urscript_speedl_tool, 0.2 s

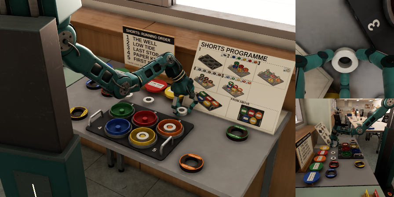R 127 934 1401, 0 100 0, -99 0 15, 46, tips 0 -31 152, 27 16 153, -27 16 153. Base. Camera 954, -1 53 85, 100 2 0

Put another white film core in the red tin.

speedl(in_tool([0.000, 0.000, 0.000, 0.00, 0.00, 0.00]), a=5)
rq_move(205)
set_thumb([0.000, 0.032, -0.013])
set_index([-0.031, -0.021, -0.017])
set_middle([0.031, -0.021, -0.017])
set_base([0.000, 0.000, 0.00])
